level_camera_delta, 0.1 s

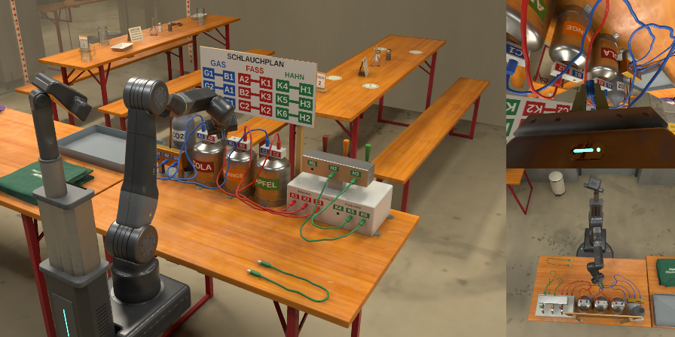R -125 807 1979, -5 70 71, -97 12 -19, 14. Base. Camera 1099, 0 43 90, 100 1 0

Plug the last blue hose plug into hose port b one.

R524484549522515510486 B500500500
